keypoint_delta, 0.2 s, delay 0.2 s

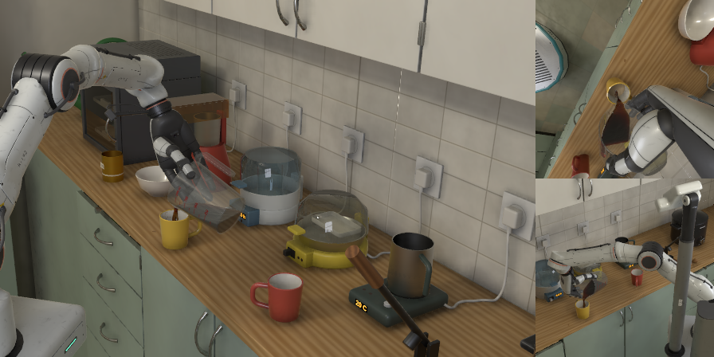R -159 631 1573, 54 47 -70, 3 82 58, 116, tips 21 2 176, 30 147 178, 6 131 178, -18 134 173, -39 134 153. Camera 797, 1 36 93, 100 -3 0

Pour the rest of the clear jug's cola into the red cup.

R498501502501506508504483487t502532500i499483504m500488499r500500500l500502499
